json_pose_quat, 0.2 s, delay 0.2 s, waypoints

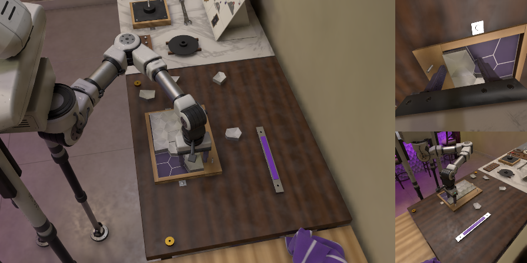R 623 6 33, -1 -1 -100, -99 -12 1, 72. Base. Camera 574 -752 1154, 5 62 -78, 100 -8 0
{"arm": {"position": [0.623, 0.006, 0.033], "rotation": [0.007, 0.747, -0.664, -0.001], "gripper": 0.072}, "base": [0.000, 0.000, 0.000]}

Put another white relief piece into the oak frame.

{"arm": {"position": [0.640, 0.020, 0.067], "rotation": [0.008, 0.745, -0.667, -0.002]}}
